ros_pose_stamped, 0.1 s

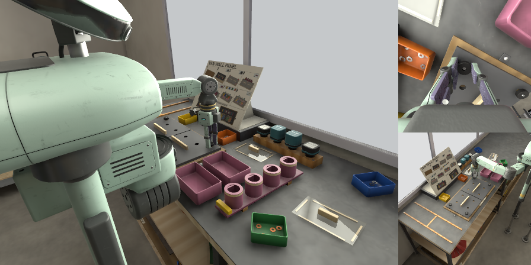R 606 294 52, 0 0 -100, -89 -45 0, 28. Base. Camera 96 -447 514, 48 77 -42, 83 -55 -7
pose: {position: {x: 0.6062, y: 0.2939, z: 0.0524}, orientation: {x: 0.853, y: -0.522, z: 0.000, w: 0.000}}
gripper: {position: 0.0277}
base: {forward: 0.0000, left: 0.0000, turn_left: 0.000}

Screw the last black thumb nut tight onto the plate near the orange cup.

pose: {position: {x: 0.6060, y: 0.2938, z: 0.0525}, orientation: {x: 0.821, y: -0.572, z: 0.000, w: 0.000}}
gripper: {position: 0.0220}
base: {forward: 0.0000, left: 0.0002, turn_left: 0.000}
